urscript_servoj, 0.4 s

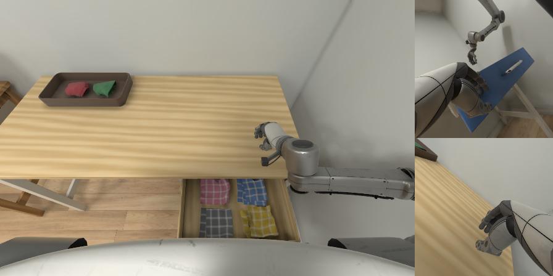R joints 30 65 -78 132 -15 -65 92, 499 -208 943, 28 5 -96, 95 15 28, 27, tips 15 29 134, 25 72 135, 6 72 135, -11 72 132. L joints -41 28 -52 88 -1 44 -13, 104 74 720, 53 -52 -67, -48 48 -74, 28, tips 15 -28 134, 25 -73 135, 6 -73 135, -12 -73 131. Torso joints 835. Base. Head 0 56. Camera 121 -1 1522, 56 0 -83, 0 -100 0
servoj([0.5179, 1.1259, -1.3530, 2.3059, -0.2621, -1.1288, 1.6048]) # right
rq_move(190) # right
set_thumb([0.015, 0.029, 0.134]) # right
set_index([0.025, 0.072, 0.135]) # right
set_middle([0.006, 0.072, 0.135]) # right
set_ring([-0.011, 0.072, 0.132]) # right
servoj([-0.7235, 0.4930, -0.8999, 1.5432, -0.0103, 0.7764, -0.2276]) # left
rq_move(185) # left
set_thumb([0.015, -0.028, 0.134]) # left
set_index([0.025, -0.073, 0.135]) # left
set_middle([0.006, -0.073, 0.135]) # left
set_ring([-0.012, -0.073, 0.131]) # left
set_torso([0.835])
set_base([0.000, 0.000, 0.0000])
set_head([0.0013, 0.9759])

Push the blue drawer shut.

rq_move(189) # right
set_ring([-0.011, 0.073, 0.132]) # right
servoj([-0.7143, 0.4943, -0.8971, 1.5498, -0.0077, 0.7638, -0.2174]) # left
set_ring([-0.012, -0.075, 0.131]) # left
set_base([0.000, 0.000, -0.0003])
